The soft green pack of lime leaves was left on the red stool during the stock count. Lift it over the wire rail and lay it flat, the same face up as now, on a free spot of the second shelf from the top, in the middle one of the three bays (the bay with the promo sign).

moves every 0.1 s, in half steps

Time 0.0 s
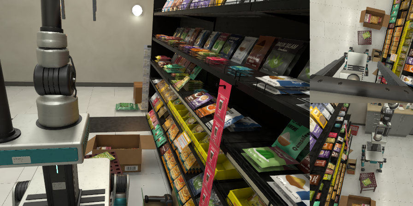C520 R410500531500600500598500518128e416458448

hold
R500504500
R500514500e500514500
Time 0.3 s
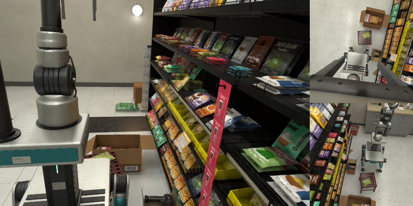C520 R410500531500600500598500518128e416458448

R500528500e500528500
R500544500e500544500
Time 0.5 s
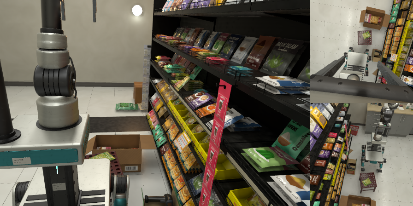C520 R410503531500600500598500518128e416460448

R500556500e500550498
R500562500e501552496
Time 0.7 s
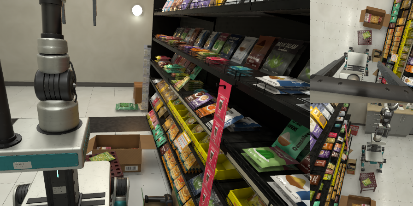C520 R410506531500600500598500518128e416464448

R500558500e502552498
R500554500e500552500
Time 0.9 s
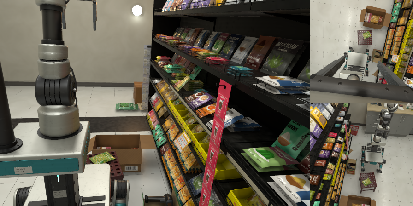C520 R410512531500600500598500518128e416469448

R500552500e500552500
R498552500e500552500
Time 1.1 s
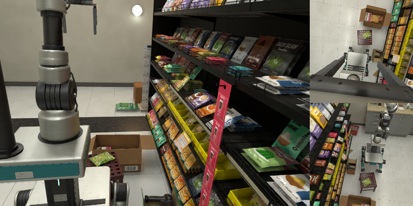C520 R410517531500600500598500518128e416473448

R500552500e500552500
R500552500e500552500
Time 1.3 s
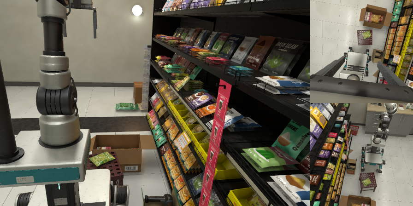C520 R410521531500600500598500518128e416478448

R500552500e500552500
R500550500e500552500
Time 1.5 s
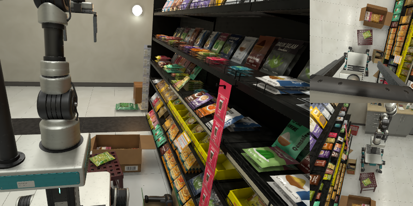C520 R410526531500600500598500518128e416482448

R500550500e500552500
R500550500e500552500
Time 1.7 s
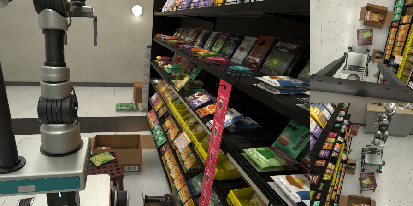C520 R410530531500600500598500518128e416487448

R500548500e500552500
R500540500e499552504
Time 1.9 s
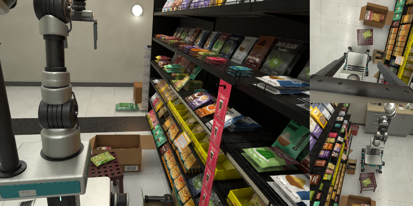C520 R410535531500600500598500518128e416491448

R500526500e499538504
hold
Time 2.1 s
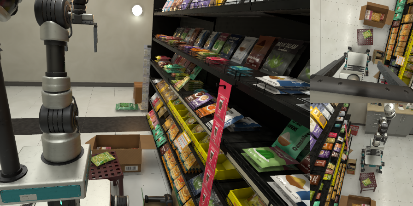C520 R410538531500600500598500518128e416495448

hold
hold
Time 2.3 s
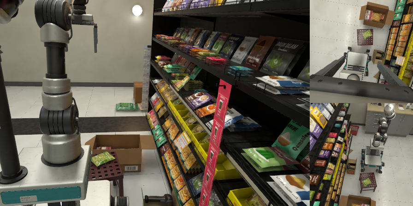C520 R410538531500600500598500518128e416496448

hold
hold
R501512506
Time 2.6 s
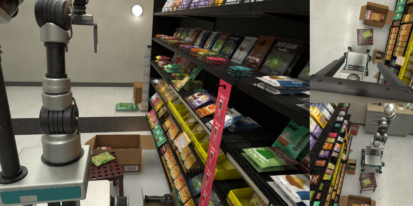C520 R410538531500600500598500518128e416496448

R501526512500502500500
R501548524500506500500
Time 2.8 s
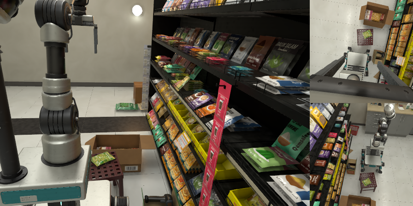C520 R410539532500600500598500518128e416496449

R501566533502508500500
R501588545502510500500
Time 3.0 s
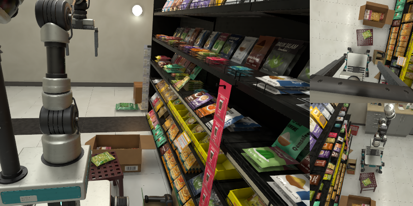C520 R410544534500600500599500516128e416496450

R503606551502512502500
R504618556502516502500
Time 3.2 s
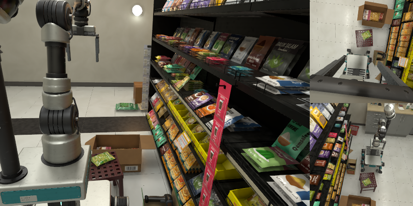C520 R410553539500600500599500512128e416497452

R504622556504518501500
R502622557506520499500
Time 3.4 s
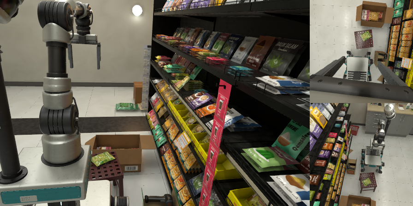C520 R410564543500600501600500507128e415497455

R502624555506522499500
R503624553506522499500
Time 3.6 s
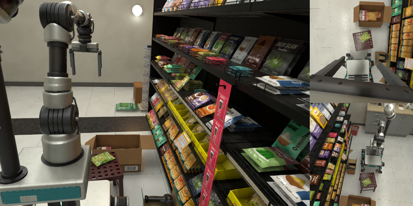C520 R411574548500600503600500501128e415498459

R503626553506522501500
R503626551506524501500
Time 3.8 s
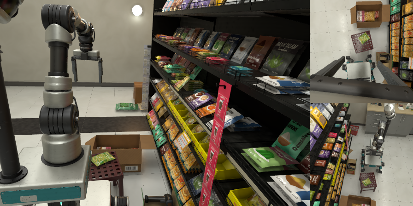C520 R411585553500600504600500494128e414499463

R503626551506526501500
R502626547506526499500
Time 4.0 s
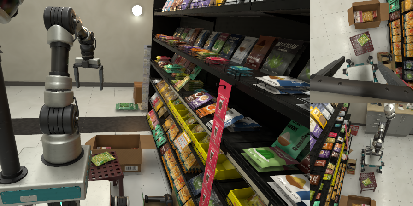C520 R411596557501600505599500486128e413501469

R503628544506526499500
R503628542506526499500
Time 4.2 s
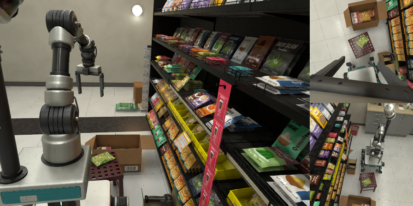C520 R411607561501600506598500479128e412504475

R503628542506526499500
R503628542506526499500
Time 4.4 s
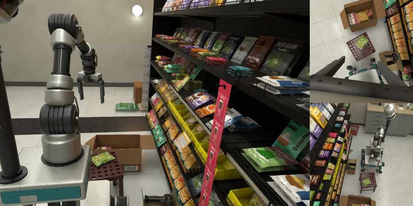C520 R412618565502600508596500471128e411507481

R503630540506526499500
R504630538506526499500
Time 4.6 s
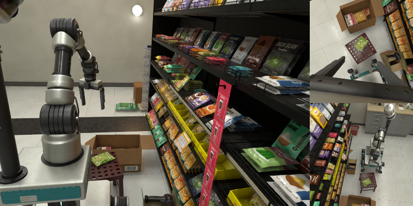C520 R412627567503600508594500465128e409512488

R502630536506526499500
R503630534505526497500
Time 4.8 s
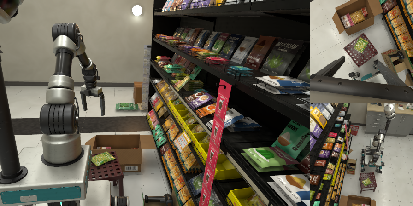C520 R412641571505599510590500456128e408517494

R503630534505526497500
R503630532505524497500
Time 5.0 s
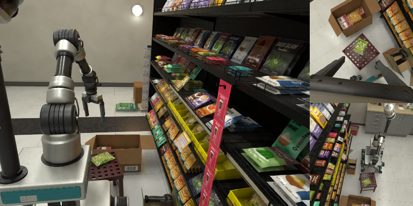C520 R412652574506599510586500449128e405523501

R502632530504522499500
R502632530504522499500
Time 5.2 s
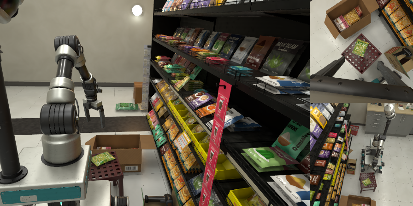C520 R412663577508599511582500443128e403531507

R504632528503522497500
R504632526503520497500
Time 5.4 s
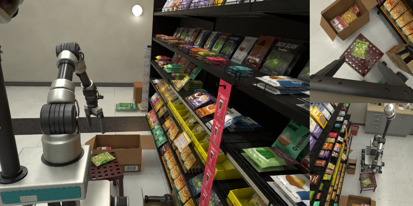C520 R413675580509599511578500438128e401539513

R501634524503518497500
R503634524503516497500
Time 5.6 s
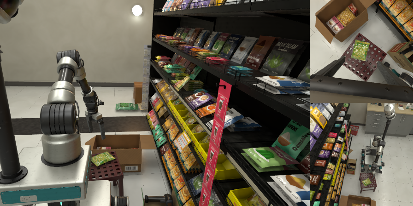C520 R413686582511599511575499433128e400549517

R501634522504514499500
R502630520504510499500
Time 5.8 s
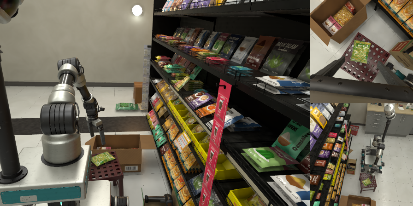C520 R413695583512599511572499431128e398559521

R501624516504508499500
R501610514
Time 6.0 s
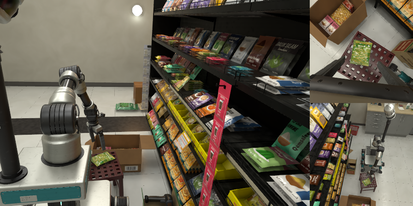C520 R413706585512599511570500429128e398569523

R501594512
R500570508
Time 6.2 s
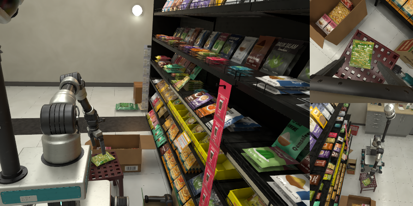C520 R413716586513598512569500427128e398578525

R499550506
R499526504
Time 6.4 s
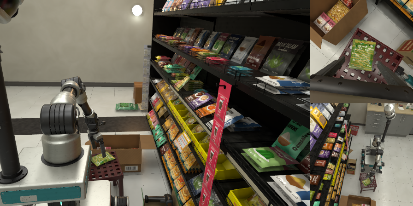C520 R414722587513598512569500428128e398583525

hold
R500502500
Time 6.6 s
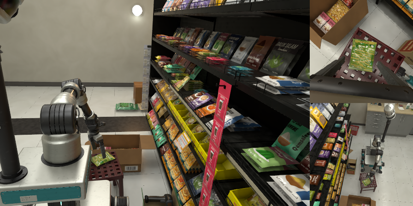C520 R413724587513598512569500428128e398585525

hold
hold
R511508506
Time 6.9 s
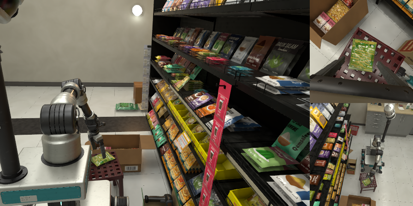C520 R413724587513598512569500428128e398585525

R521518512
R528536514498502500500
